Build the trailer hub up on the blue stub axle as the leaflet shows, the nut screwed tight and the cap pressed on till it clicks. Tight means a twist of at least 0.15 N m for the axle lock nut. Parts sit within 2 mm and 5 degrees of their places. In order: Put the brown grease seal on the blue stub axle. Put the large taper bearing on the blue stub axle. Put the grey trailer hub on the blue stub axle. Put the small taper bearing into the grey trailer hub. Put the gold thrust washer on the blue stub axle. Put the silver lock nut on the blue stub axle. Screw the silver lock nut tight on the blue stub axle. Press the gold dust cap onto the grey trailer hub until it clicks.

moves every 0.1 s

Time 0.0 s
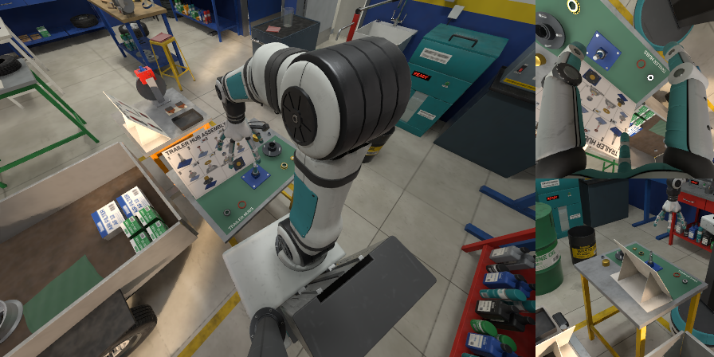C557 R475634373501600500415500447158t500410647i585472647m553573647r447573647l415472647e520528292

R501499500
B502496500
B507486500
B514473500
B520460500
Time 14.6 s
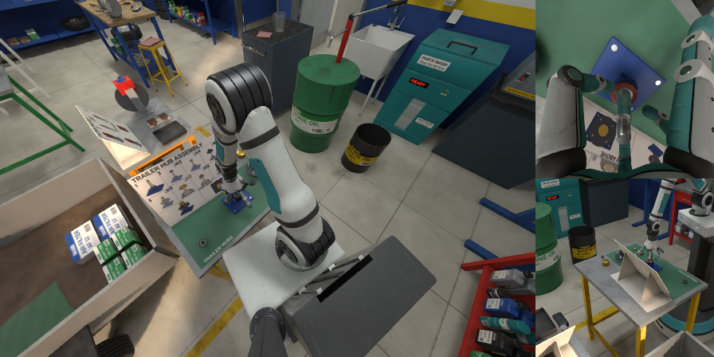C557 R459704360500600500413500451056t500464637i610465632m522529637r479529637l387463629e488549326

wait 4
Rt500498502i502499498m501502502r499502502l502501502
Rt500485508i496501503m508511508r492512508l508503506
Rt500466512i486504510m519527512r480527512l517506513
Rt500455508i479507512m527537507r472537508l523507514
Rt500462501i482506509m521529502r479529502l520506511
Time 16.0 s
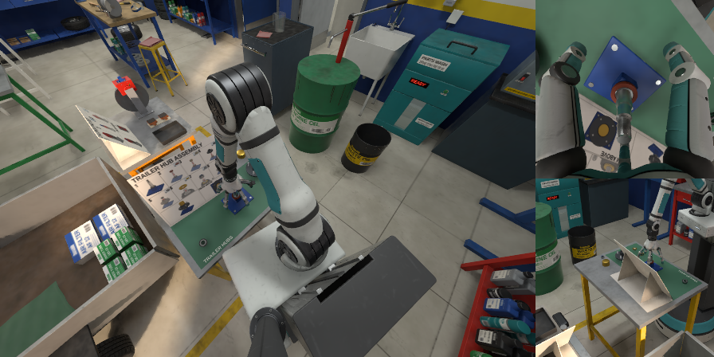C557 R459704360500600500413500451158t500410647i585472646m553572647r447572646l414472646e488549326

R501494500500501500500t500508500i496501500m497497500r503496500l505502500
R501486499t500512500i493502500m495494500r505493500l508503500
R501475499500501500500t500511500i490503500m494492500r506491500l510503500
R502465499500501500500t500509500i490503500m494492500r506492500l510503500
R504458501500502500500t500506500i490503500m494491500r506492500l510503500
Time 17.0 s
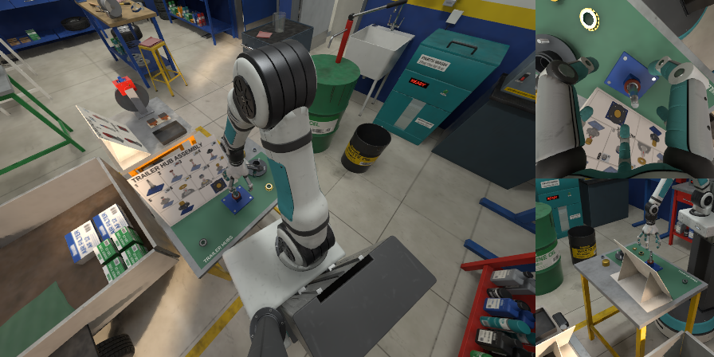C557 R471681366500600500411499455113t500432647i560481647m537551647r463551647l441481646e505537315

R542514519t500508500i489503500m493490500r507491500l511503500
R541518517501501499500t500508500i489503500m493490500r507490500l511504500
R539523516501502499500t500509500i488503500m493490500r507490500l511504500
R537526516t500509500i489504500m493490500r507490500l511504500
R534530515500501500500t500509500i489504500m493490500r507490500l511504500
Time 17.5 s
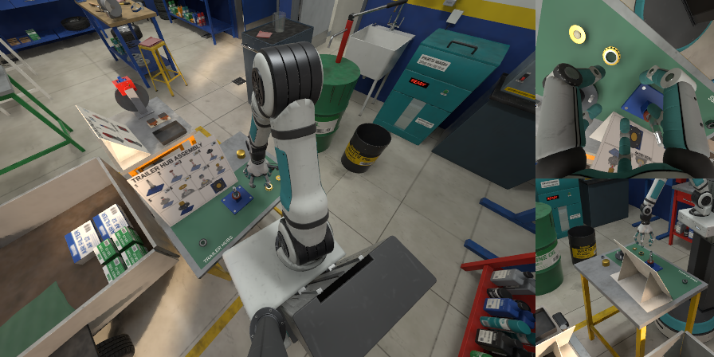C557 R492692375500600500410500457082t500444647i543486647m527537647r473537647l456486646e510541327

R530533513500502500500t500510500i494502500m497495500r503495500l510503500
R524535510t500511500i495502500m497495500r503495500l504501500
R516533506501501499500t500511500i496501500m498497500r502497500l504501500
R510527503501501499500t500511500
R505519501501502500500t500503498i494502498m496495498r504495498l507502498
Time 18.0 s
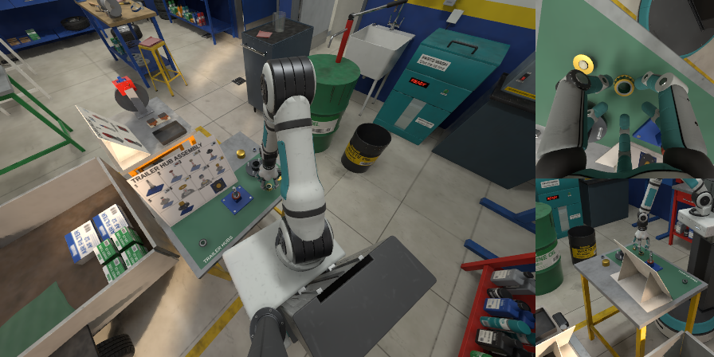C557 R503709380500600499409500459059t500460647i535489647m522529647r478530647l465489646e512552342

R502511500t500501500i499500500m499499500r501499500l501500500
R501506499t500501500
Rt500505499i497501499m498497499r502497499l502501499
R500500499t500501500i501500500m501501500r500501500l499500500
Rt500501500i500501500m500501500r500500499
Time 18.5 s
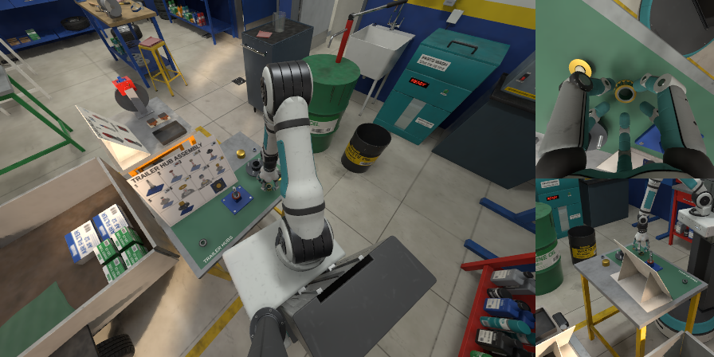C557 R503713380500600500408500461051t500465646i532490646m519526646r481527646l469490645e511555344

Rt500500501i502499501m501502501r499502501l498499501
R501500499
hold
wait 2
R500504499
R500509499
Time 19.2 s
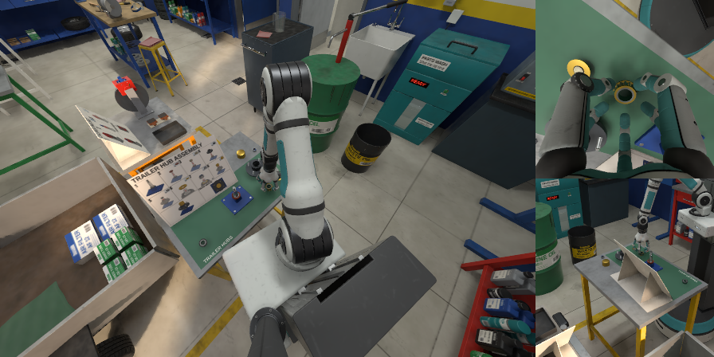C557 R503714380500600500408500461054t500465647i533489647m521529647r479529647l467489646e511556345

R501512499
R501512499
R501510499
R500507500
hold
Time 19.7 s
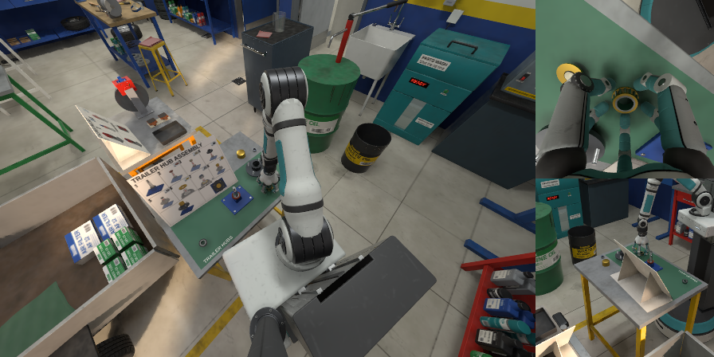C557 R503720380500600500408500461054t500465647i533489647m521528647r480529647l467489646e510560349

hold
R501501499t500504500i497502500m498497500r502497500l503501500
Rt500507500i493503500m496494500r504494500l506502500
Rt500510500i490504500m494491500r506491500l509503500
Rt500505500i495502500m497496500r503495500l506502500
Rt500505500i495502500m497496500r503495500l504502500
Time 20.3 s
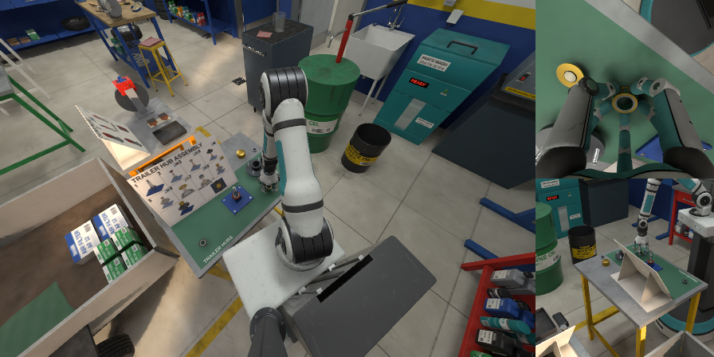C557 R503720380500600500408500461038t500473647i526492647m516522647r484522647l474492646e510560349

Rt500501499i498500499m498498499r501498499l501501499
Rt500506498i493502497m495493497r505493497l506502497
Rt500509496i487504494m492489494r508489494l512504495
Rt500511495i485505493m490487492r510487492l514505493
hold
Rl513504494
Rm491488493
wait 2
R501498499
R501495499
R500489499
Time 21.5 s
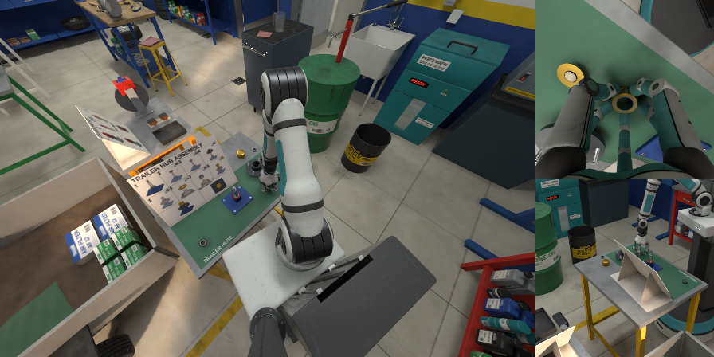C557 R503719380500600500408500461035t500475646i524492646m515521646r485521646l476492646e510560348

R499483498
R493474496
R486468492
R477462489
R471459486
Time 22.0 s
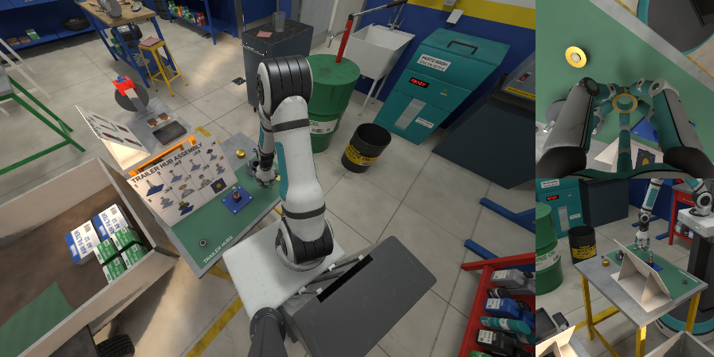C557 R497705377500600500408500461035t500475646i524492646m515521646r485521646l476492646e509549337

R467459485
R465461483
R462464483
R461466482
R459470481
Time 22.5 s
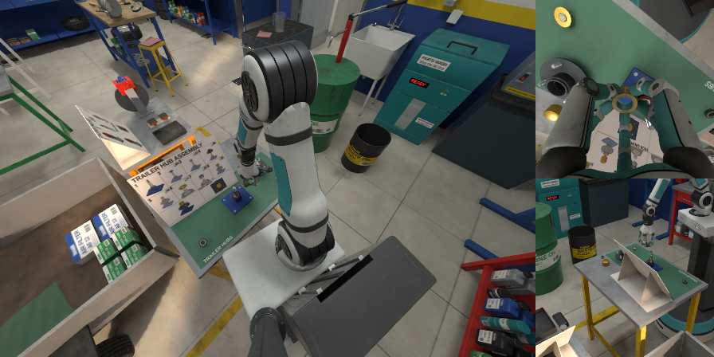C557 R478685369500600501408501461035t500475646i524492646m515521646r485521646l476492646e505538318

R459475481
R463487483
R469499486
R482509491
R493512497
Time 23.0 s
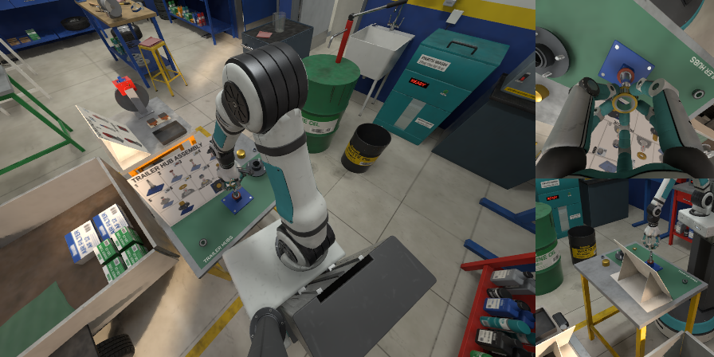C557 R460681361501600500408501461035t500475646i524492646m515521646r485521646l476492646e500537313

R500509500
R501504500
hold
R501500499
hold
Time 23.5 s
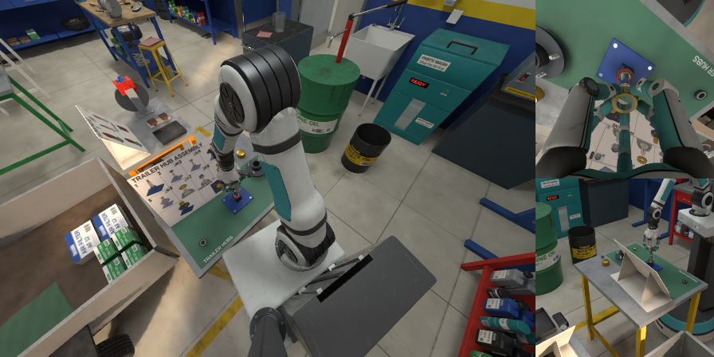C557 R459684361500600500408500461035t500475646i524492646m515521646r485521646l476492646e498538315

hold
R502499500
hold
Ri486506493m490489493r510488493
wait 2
R501501500
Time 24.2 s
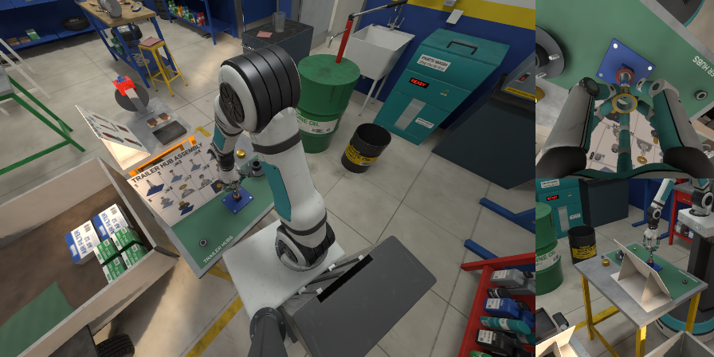C557 R460684361500600500408500461035t500475646i524492646m515521646r485521646l476492646e498538315

R501504500
R501510500
R502516500
R502521499
R502523499
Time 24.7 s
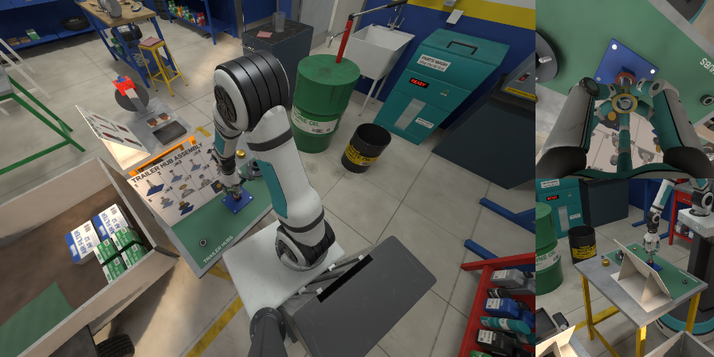C557 R460692361500600500408500461035t500475646i524492646m515521646r485521646l476492646e495542319

R501522499
R501520500
R501517500
R502515500
R501512500
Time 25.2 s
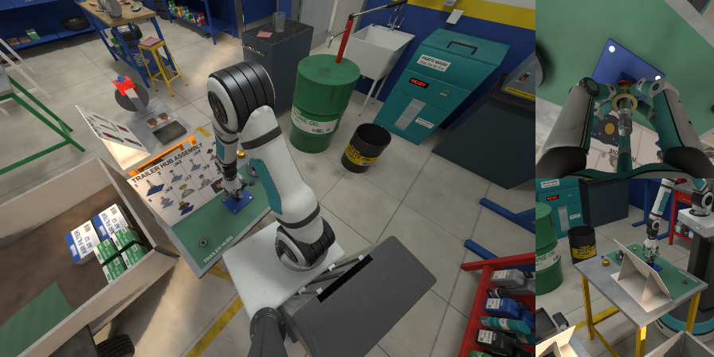C557 R460702361500600500408500461035t500475646i524493646m515521646r485521646l476492646e490548325

R501510500
R501507500
R501505500
hold
hold
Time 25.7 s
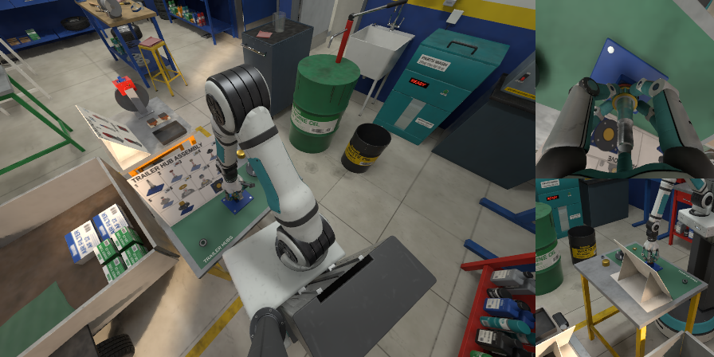C557 R460705361500600500408500461035t500475646i524493646m515521646r485521646l476492646e488550328

Ri486505493m491488493l512505494
hold
R502500500t500508497i489503495m493491495r508491495l509504496
Rt500503499i496501499m498497499r503497499l503501499
Rt500499500i501500500m500501500r499500500l500499500
Rl499499500
Rt500499500r500500499
Rt500499500i501500500m500501500r500501500l499500500
Rt500497500i503499500m501502500r498502500l497499500
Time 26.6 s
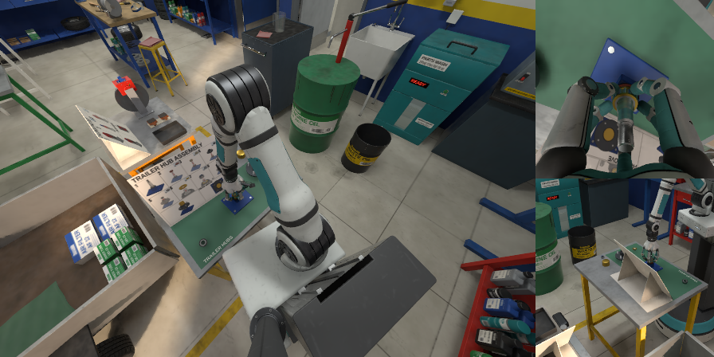C557 R460706361500600500408500461040t500472646i527492646m517523647r483523646l474491646e488550328

Rt500494500i506498500m503505500r496505500l494498500
Rm504505500
Rm502503500r498503500
Ri501499500m501501500
hold
Rl500500501
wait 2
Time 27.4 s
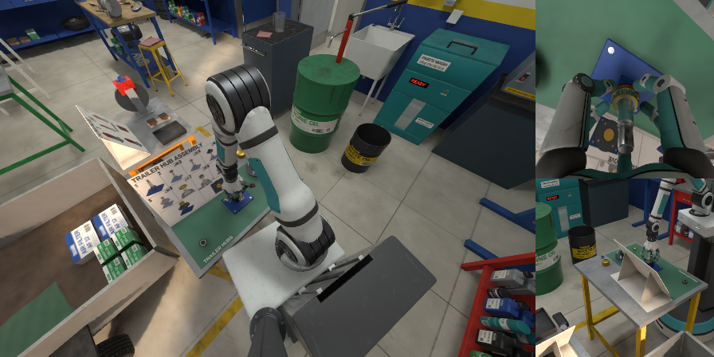C557 R460706361500600500408500461051t500467646i532490646m520527647r480527646l468489647e488550328

R501488500500499500500t500496500i504499500m502503500r498503500l497499500
R501476500t500493500i507498500m504506500r496506500l493498500
R501462499500499500500t500492500i507498500m505506500r496506500l493498500
R502453500500499500500t500495500m503504500
R506452508500499500500
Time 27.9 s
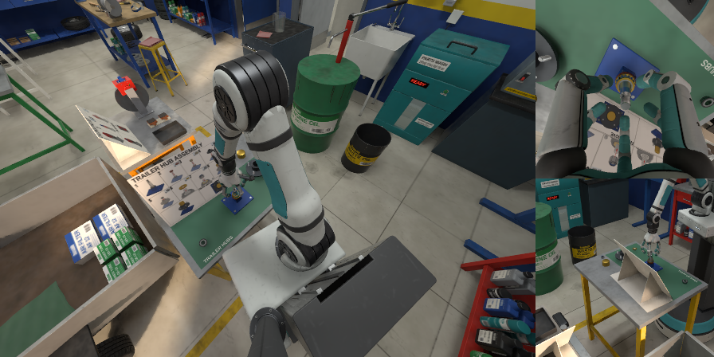C557 R460689361500600501409500459066t500459647i539488646m524533647r476533647l462487647e495542319

R510458519500499500500
R516473534499498500500
R522488544
R525500549500499500500
R525506549
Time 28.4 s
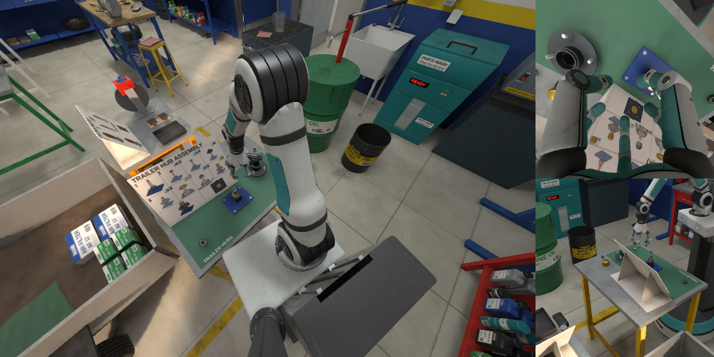C557 R469680381499600500410499457066t500459647i539487647m524533647r476533647l461487647e503540321

R525511548500499500500
R524514547501498500500
R523519545
R522523542501499499500
R519528535
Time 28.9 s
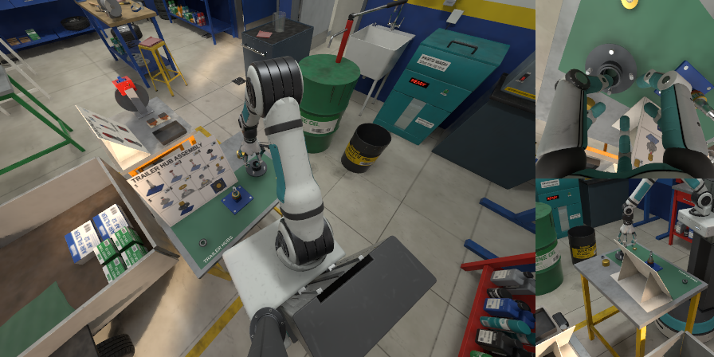C557 R481690405500600499411500455066t500459647i539487647m524533647r476533647l461487647e505551338

R514530527501498500500
R508525515
R504518506501499500500
R501510501
R501505500
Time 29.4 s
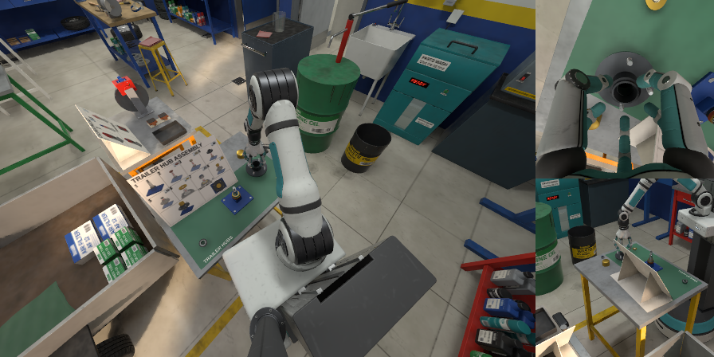C557 R484700411500600500412500453066t500459647i539487647m524533647r476533647l461487647e505560347

R500501499
hold
hold
hold
hold
R501506499
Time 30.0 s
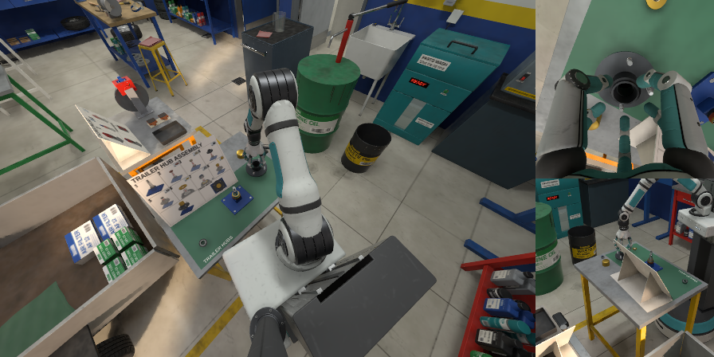C557 R484701411500600500412500453066t500459647i539487647m524533647r476533647l461487647e505561348

R501512499
R501515499
R501515499
R501513499
R501509499
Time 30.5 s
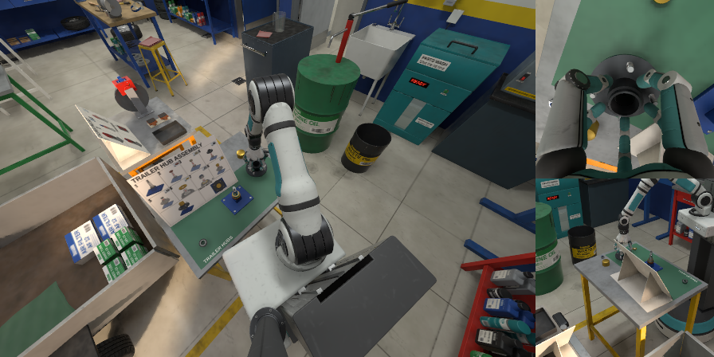C557 R484708411500600500412500453066t500459647i539487647m524533647r476533647l461487647e504565351

R500504499
hold
hold
Rt500502500i499500500m500499500r500499500l502501499
Rt500505500i495501500m498496500r502496500l506502499
Rt500508500i492502500m496493500r504494500l505502500
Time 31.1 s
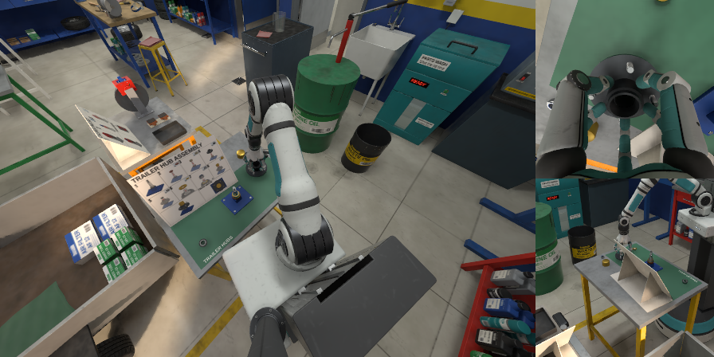C557 R484709411500600500412500453060t500462647i537488647m522531646r478531646l464488646e503566351

Rt500505500i494502500m498496500r502497500l504502500
Rt500502500i495502500m498496500r502497500l504501500
Ri499500500m500499500r499500500l501500500
R501499500t500511496i486505495m491488495r508488495l514504495
Rt500521491i473509486m483477487r516477487l527509487
Rt500528486i464512478m478470478r522470479l535511479
Ri465511479m479470479r521471480
Rt500526487l534510480
Ri466510480
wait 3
R501496500
R501493499
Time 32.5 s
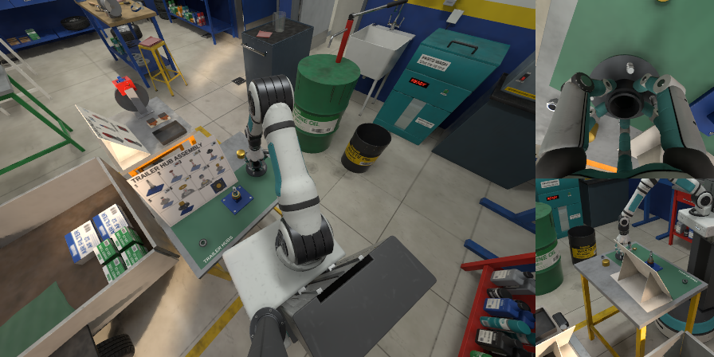C557 R484710411500600500412500453050t500466646i532490646m519527646r481527646l468490646e503566351

R500488499500498500500
R500480498500496500500
R497471492501495500500
R494462485501495500500
R489457477500495500500
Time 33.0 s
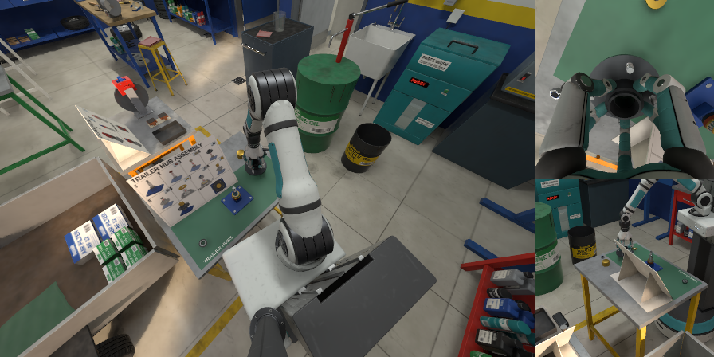C557 R483702408500600500414500448050t500466646i532490646m519527646r481527646l468490646e504559345

R486457471500496500500
R484460465499496500500
R483461463499495500500
R482463462500495500500
R482465461500495501500
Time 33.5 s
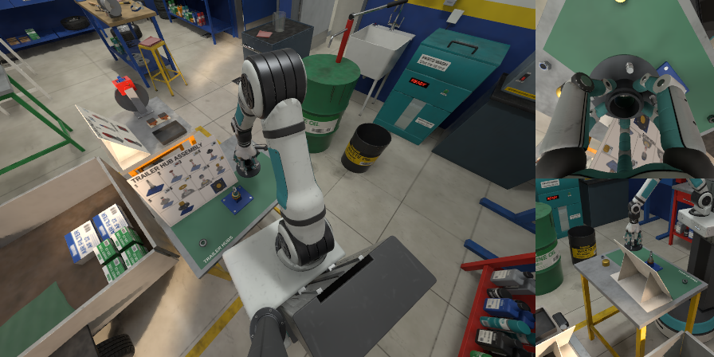C557 R475683392500600500419500441050t500466646i532490646m519526646r481527646l468490646e504543327

R482467460499495501500
R481470459499495500500
R481474458500496500500
R481479459500496500500
R484489464499495500500
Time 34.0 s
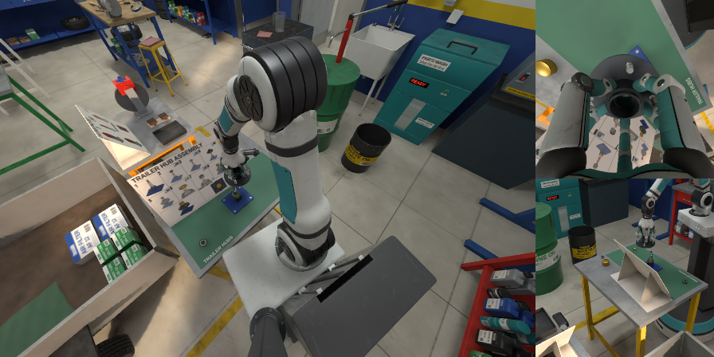C557 R464668369500600501425501434050t500466646i532490646m519526646r481527646l468490646e506534309

R487500471499495500500m478472479l534508480
R493507483499495501500
R498508493499496501500
R501505499
R501501500500499500500
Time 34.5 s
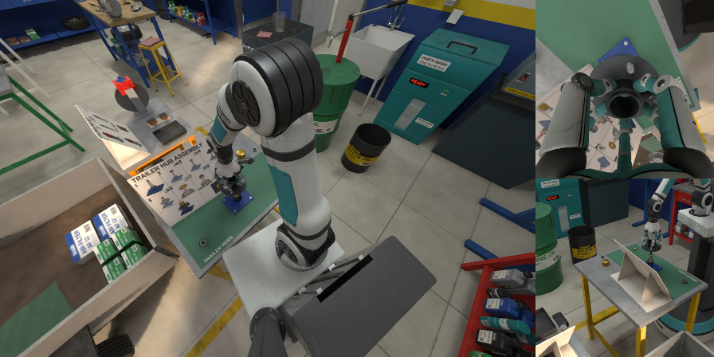C557 R460673360500600500430500428050t500466646i532490646m519527646r481527646l468490646e504534308

R501497500
hold
hold
hold
hold
R502498499m480471479r522472480l534510480
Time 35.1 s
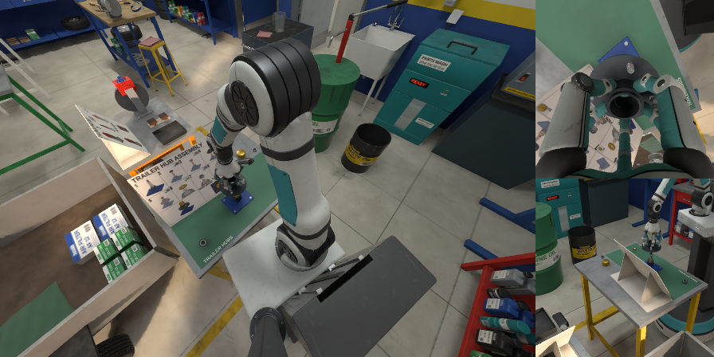C557 R460673360500600500431500428050t500466646i532490646m519527646r480527646l468490646e504534308

R502501499
R501507499
R501513500
R501520500
R502523500
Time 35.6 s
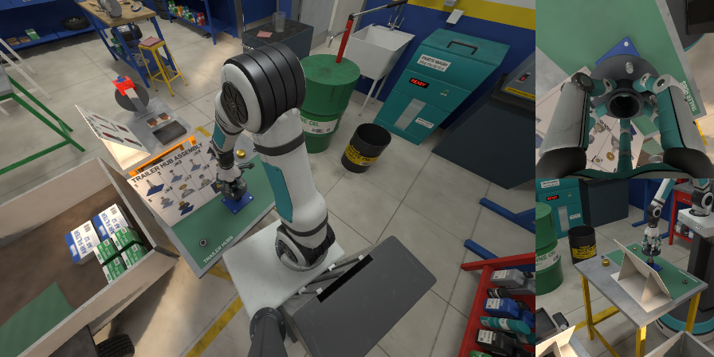C557 R460682360500600500431500428050t500466646i532489646m520526646r481527646l468490646e500537313

R502521499
R502518499
R501515499
R501513500m478471479r520472480l534508480
R501510500
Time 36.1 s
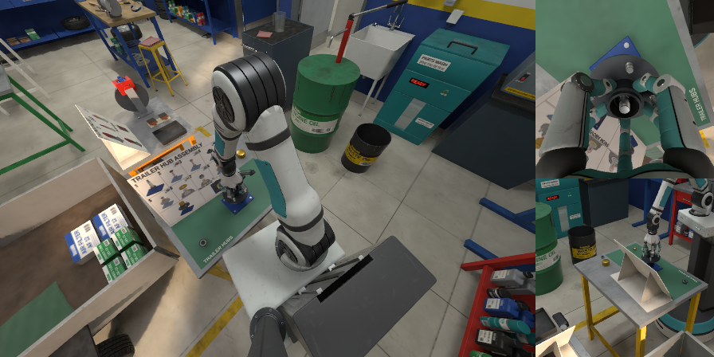C557 R460694360500600500431500428050t500466646i532489646m519526646r481527646l468490646e494543320

R502508500
R502505499
R501501499
R501498499
hold
hold
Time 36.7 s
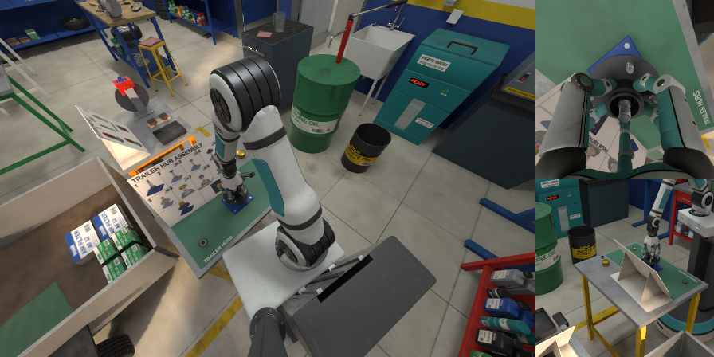C557 R460697360500600500431500428050t500466646i532490646m519526646r481527645l468490646e492545322

R501495500
hold
R501496500
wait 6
R501499500t500514495i481505492m488484492r511485492l519504492
Rt500499500i499500500m500499500r500499500l501500500
Ri501500500m500501500r500501500l499500500
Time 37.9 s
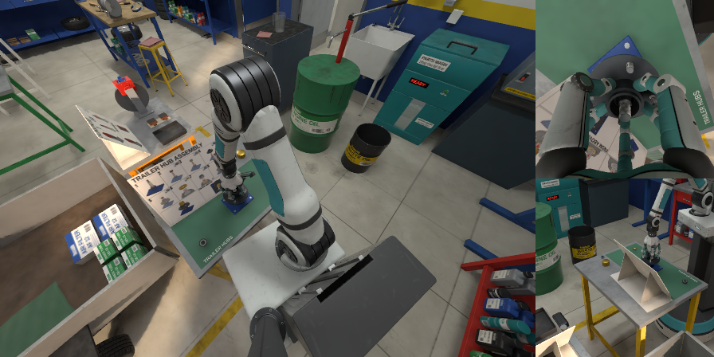C557 R459697361500600500431500428053t500464646i533489647m520527647r480528646l467489646e492545323

hold
Rt500500499m500500499r500500499
Rt500499500i500500499r499500500l499500500
R502499499t500496500i503499500m502502500r498502500l497499500
Rm502503500r498503500l496498500
Rt500498500l498499500
Ri502499500m501503500r498502500l498499500
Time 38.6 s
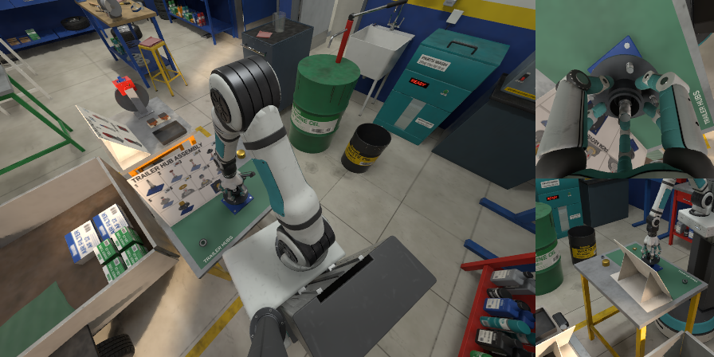C557 R460697361500600500431500428061t500460646i537488646m522531646r478531646l463488646e492545323

R501494499m501502500
R502485499
R502478499
R502476500
R501480500t500499500
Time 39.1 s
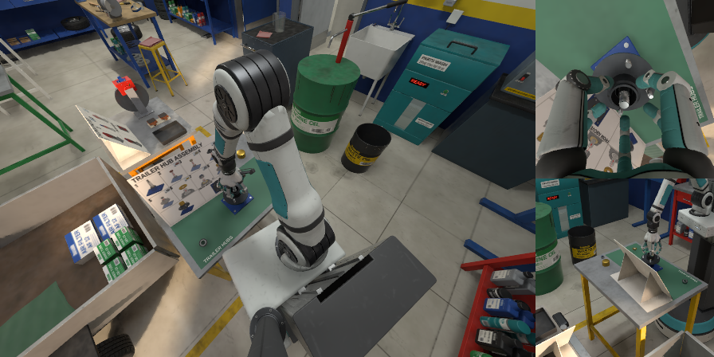C557 R460690360500600500431500428063t500460646i538488646m523532646r477532646l462488646e496541318

R501488500
R501495500
hold
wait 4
Rt500498501i504499501m502502501r498503501l496498501
Rt500486504i518494504m509512504r491512504l482494504
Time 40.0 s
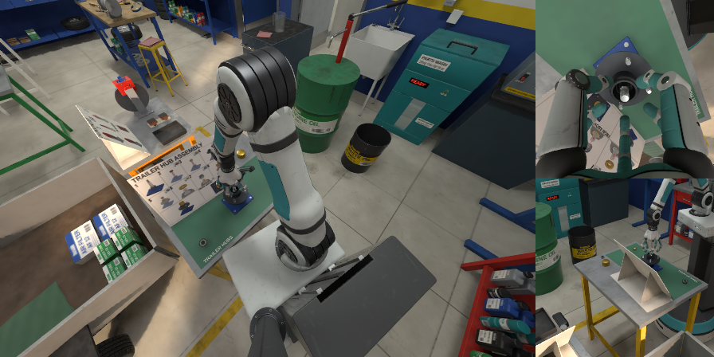C557 R460686360500600500431500428065t500459646i538488647m524533646r477532646l461488646e497539316

Rt500470504i545485500m519526504r481525504l455485500
Rt500462501i558481491m523531501r475534501l442481491
Rt500467497i552483484m521529497r481527498l448483484
Rt500480497i535489482r487519496l465489482
Rt500488497
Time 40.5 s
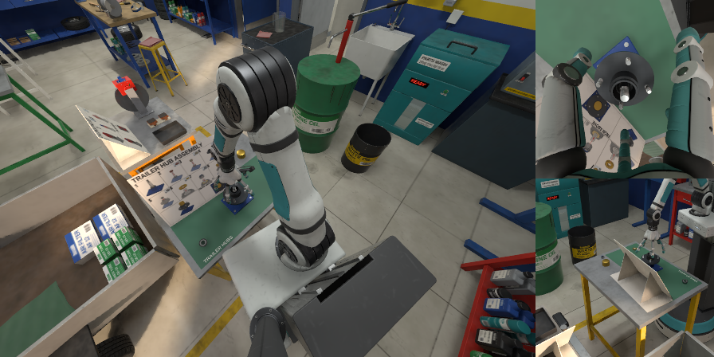C557 R460686360500600500431500428154t500415648i604466637m550569648r450569648l396466637e497539316

Ri509497492l491497492
Rt500498499i504499496l496499496
R501494499t500509499i503499497m499498499r501498499l497499497
R500487498t500513500m497495500r504494500
R497482492t500512500m495493500r505492500
